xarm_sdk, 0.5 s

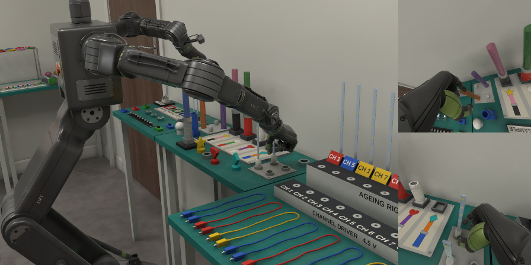R 562 -253 812, -2 47 -88, 100 5 0, 18, tips 15 24 124, 15 69 125, 6 43 74, -10 40 66, -22 39 59. L 478 198 986, 0 0 -100, -86 -51 0, 20, tips 15 -22 124, 15 -72 125, 7 -44 74, -10 -40 66, -21 -39 60. Base. Camera -183 -1518 1352, 34 89 -31, 93 -37 -6
right.set_servo_cartesian([561.7, -253.4, 811.9, 180.0, -27.9, 92.6])
right.set_gripper_position(156)
right.move_thumb(15.1, 23.8, 124.3)
right.move_index(15.1, 69.5, 125.4)
right.move_middle(6.4, 43.4, 74.2)
right.move_ring(-10.0, 40.0, 66.1)
right.move_little(-21.6, 39.0, 59.4)
left.set_servo_cartesian([478.1, 197.8, 986.2, 180.0, 0.1, -59.5])
left.set_gripper_position(181)
left.move_thumb(15.2, -22.3, 124.0)
left.move_index(15.2, -71.9, 125.3)
left.move_middle(6.6, -43.6, 74.0)
left.move_ring(-10.0, -40.5, 65.8)
left.move_little(-21.1, -38.7, 59.9)
base.move(0.0, 0.0, 0.0)

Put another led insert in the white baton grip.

right.set_servo_cartesian([562.1, -243.0, 789.5, 180.0, -27.9, 92.6])
right.set_gripper_position(104)
right.move_thumb(15.1, 28.7, 123.7)
right.move_index(15.2, 65.0, 125.1)
right.move_middle(6.3, 43.4, 73.9)
right.move_ring(-10.1, 40.1, 66.3)
right.move_little(-21.4, 39.0, 59.4)
left.set_servo_cartesian([478.0, 197.8, 986.2, 180.0, 0.1, -59.5])
left.set_gripper_position(180)
left.move_thumb(15.4, -22.2, 124.0)
left.move_index(15.5, -71.2, 125.3)
left.move_middle(6.6, -43.8, 73.7)
left.move_ring(-10.0, -40.5, 66.0)
left.move_little(-20.8, -38.7, 59.9)
